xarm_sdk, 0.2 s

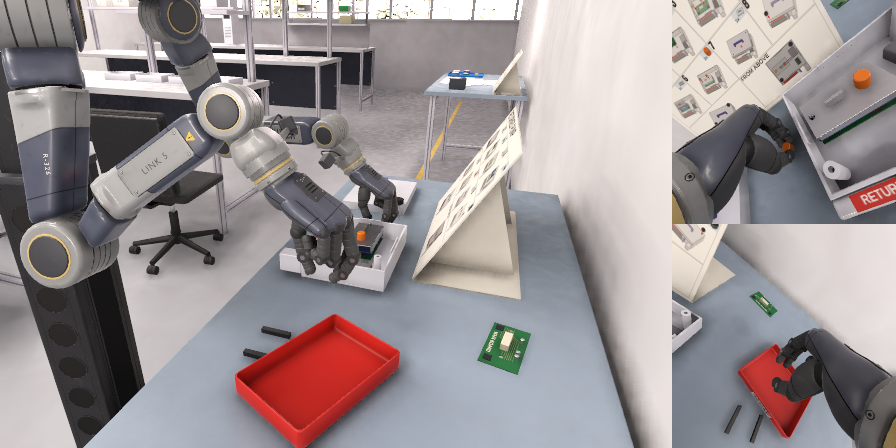R 449 -264 137, 0 0 -100, 97 -26 0, 22, tips 15 28 124, 24 65 125, 7 65 125, -10 40 66, -21 39 60. L 532 148 18, 3 0 -100, -96 27 -3, 7, tips 15 -35 124, 24 -56 126, 6 -58 125, -10 -43 56, -22 -41 51. Base. Camera 501 -794 447, -6 91 -42, 100 7 1
right.set_servo_cartesian([449.0, -263.6, 137.0, -179.9, -0.3, 74.8])
right.set_gripper_position(197)
right.move_thumb(15.0, 27.8, 124.0)
right.move_index(23.6, 65.1, 125.4)
right.move_middle(6.7, 65.0, 125.4)
right.move_ring(-10.1, 40.2, 66.0)
right.move_little(-21.2, 39.0, 59.5)
left.set_servo_cartesian([531.7, 148.1, 17.5, -178.5, 0.1, -105.5])
left.set_gripper_position(65)
left.move_thumb(14.7, -34.7, 123.9)
left.move_index(23.8, -56.0, 125.9)
left.move_middle(6.0, -58.0, 125.1)
left.move_ring(-9.8, -43.1, 55.8)
left.move_little(-21.7, -41.4, 50.7)
base.move(0.0, 0.0, 0.0)

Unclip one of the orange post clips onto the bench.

right.set_servo_cartesian([449.0, -263.4, 136.8, -179.9, -0.2, 74.9])
right.set_gripper_position(198)
right.move_thumb(15.0, 27.1, 124.3)
right.move_index(24.0, 65.3, 125.9)
right.move_ring(-10.2, 40.4, 65.3)
right.move_little(-20.9, 39.3, 60.1)
left.set_servo_cartesian([531.4, 148.2, 17.5, -178.5, 0.1, -105.5])
left.set_gripper_position(74)
left.move_thumb(14.7, -33.1, 123.9)
left.move_index(23.8, -57.5, 125.8)
left.move_middle(6.6, -59.5, 125.0)
left.move_ring(-9.9, -42.5, 56.1)
left.move_little(-21.3, -41.4, 50.7)
base.move(0.0, 0.1, 0.0)
